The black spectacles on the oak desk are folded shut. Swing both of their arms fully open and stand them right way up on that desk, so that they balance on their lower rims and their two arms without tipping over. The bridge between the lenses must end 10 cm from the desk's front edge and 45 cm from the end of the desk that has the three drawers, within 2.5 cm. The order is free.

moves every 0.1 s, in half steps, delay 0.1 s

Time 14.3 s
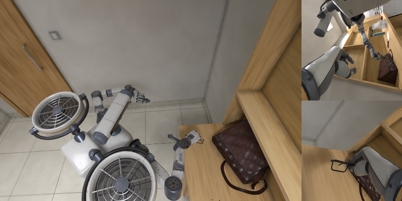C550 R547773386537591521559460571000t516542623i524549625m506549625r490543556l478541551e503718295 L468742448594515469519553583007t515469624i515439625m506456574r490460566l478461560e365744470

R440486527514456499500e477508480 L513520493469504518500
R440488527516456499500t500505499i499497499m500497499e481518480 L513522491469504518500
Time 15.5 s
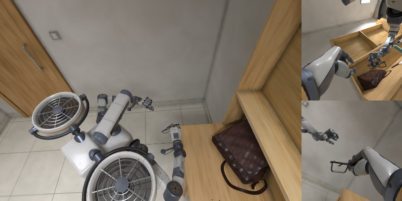C550 R505767405484559579493420559000t515542624i524549625m506549625r490543556l478541551e505731295 L476756441578523442488597521007t515469624i515439625m506456574r490460566l478461560e374754470

R448498524533466509500t500503499i499498499r500499501l501500501 L513524491468506520500
R448498522533468511500r500499502l501499502 L513524491468504520500
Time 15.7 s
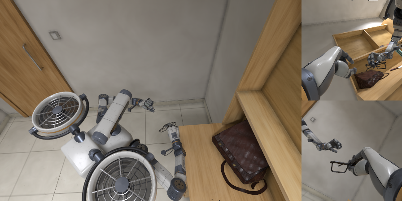C550 R501766407475551582489414551000t515541624i524549625m506549625r490543556l478542551e507733297 L477758440576522439482598513007t515469624i515439625m506456574r490460566l478461560e374755470

R450500522533468511500l501499502 L511522491468504520500
R456500521529472508500 L509522491473506518500
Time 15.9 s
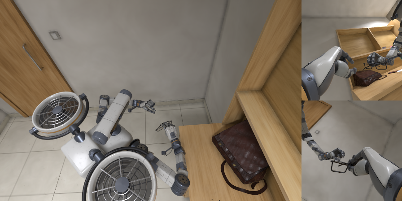C550 R495766410463540584487408538000t515541624i524549625m506549625r490542558l478541552e512736303 L478761439573520435475597501007t515469624i515439625m506456574r490460566l478461560e376757470

R467500515522480506500i499498499m500499499r500500501 L508516495481504513500
R479498508514488503500l500500501 L504508494487502507500
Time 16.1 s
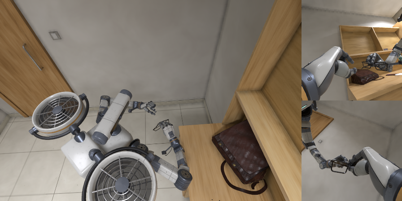C550 R489765412453528584487404525000t515541624i524550625m506549625r490542559l479541553e518741312 L479763438570518431468594492007t515469624i515439625m506456574r490460566l478461560e377759469

L502504496
Rt500505498 L500502500500500502500
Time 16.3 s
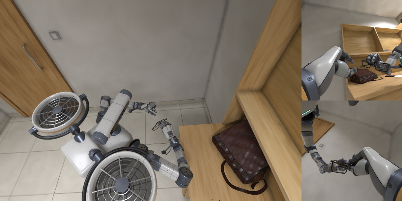C550 R488765413451526583487403522000t515541624i523550625m506549625r490542559l478541553e519742313 L479763438570517430467594489007t515469624i515439625m506456574r490460566l478461560e377759469

hold
Rr500500499l500500499
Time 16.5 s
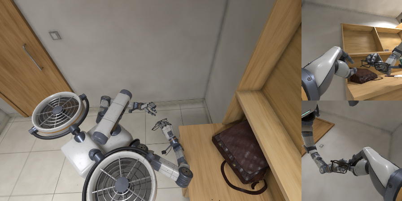C550 R488765413451526583487403522000t515542623i523550625m506549625r490542559l478541554e519742314 L479764438570517430466594490007t515469624i515439625m506456574r490460566l478461560e377759469

hold
Ri499497499m500498499
Rt500505499 L511500489501500492500
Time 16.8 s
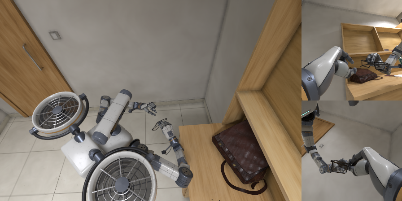C550 R488765413451526583487403522000t515542623i523550625m506549625r490542558l478541553e519742313 L479764438570517430466594490007t515469624i515439625m506456574r490460566l478461560e377759469

Rr500500499 L531502468506502478500
Rt501506498l501501499 L546506453508504469500
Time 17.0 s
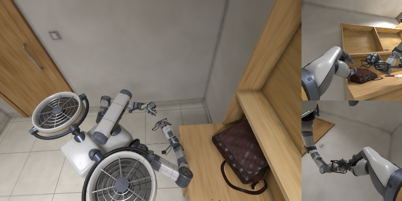C550 R488765413451526583487403522000t515541624i523550625m506549625r490542558l478541553e519742313 L481764436570515430471595490007t515469624i515439625m506456574r490460566l478461560e381762469

Ri499496499 L550506452509504465500
Rm500497499r499501499 L537504463506502472500
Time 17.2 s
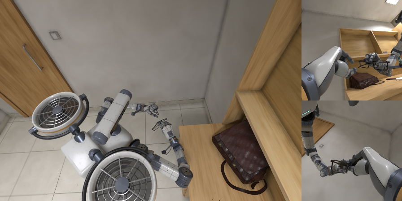C550 R488765413451526583487403522000t515542624i523550625m506549625r490542558l479541552e519742313 L486764431571508430483598494007t515469624i515439625m506456574r490460566l478461560e390768467

Rt500506498i499495498m499496499l500500499 L518502481
Rr500501499
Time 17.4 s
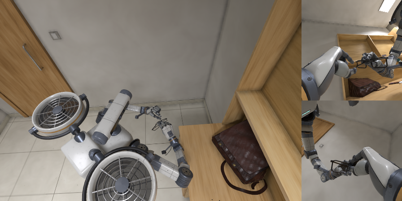C550 R488765413451526583487403522000t515542624i523550626m507549625r490543557l479542552e519742313 L489764427571503429492600495007t515469624i515439625m506456574r490460566l478461560e393770465

L500500502500500500500
Rt501507497m500497498r500500499
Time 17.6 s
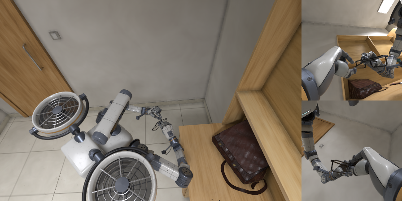C550 R488765413451526583487403522000t515541624i523549625m506548625r490543557l478542551e519742313 L490764427571503430492600495007t515469624i515439625m506456574r490460566l478461560e393770465

Rm500498498
Rt501508497m500497498
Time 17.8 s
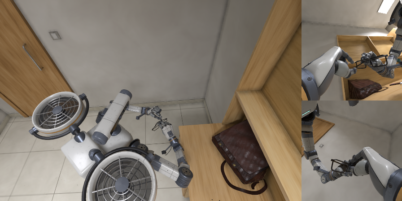C550 R488765413451526583487403522000t515541624i524549625m506548625r490543556l478542551e519742313 L490764427571502429492600495007t515469624i515439625m506456574r490460566l478461560e393770465

L504500494498498502500
L511504485494492504500
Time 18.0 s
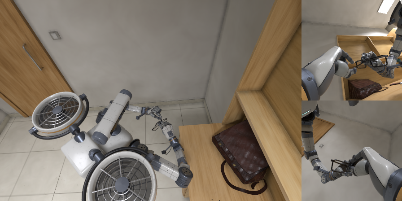C550 R488765413451526583487403522000t515542623i524549625m506548624r490543556l478542551e519742313 L490764427571502430492600495007t515469624i515439625m506456574r490460566l478461560e393770465

L516506479494492506500
Rt501508497 L515504483
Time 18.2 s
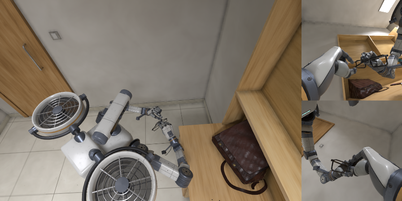C550 R488765413451526583487403522000t515542623i524549625m506548624r490543556l478542551e519742313 L491765425573502432490599492007t515469624i515439625m506456574r490460566l478461560e393772464

Rt501509497 L513500489500498500500
hold
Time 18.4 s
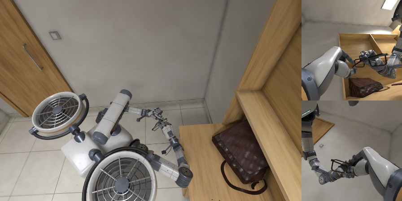C550 R488765413451526583487403522000t515542623i524549625m506548624r490543556l478542551e519742313 L493765424574502432489599492007t515469624i515439625m506456574r490460566l478461560e394773463

hold
hold
